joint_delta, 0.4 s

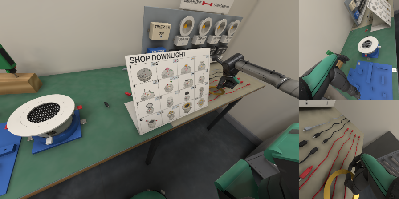R joints 98 90 -91 78 55 -78 85, 431 -720 821, 0 0 -100, -3 -100 0, 2, tips 17 34 107, 19 56 108, 6 45 63, -10 42 56, -22 41 51. L joints 136 85 -91 99 115 -86 -25, 472 372 1053, 0 0 -100, -70 71 0, 96, tips 15 12 123, 24 -106 124, 6 -107 125, -10 -41 66, -21 -39 59. Torso joints 151. Base. Head -28 32. Camera 188 -42 1191, 59 -40 -70, -46 -88 12

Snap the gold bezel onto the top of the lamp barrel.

R566481609469472387369498t501509495i501491495m500500500r500499500l500500500 Lt500500500i500500500r500500500l500500500 B500500500 E500500
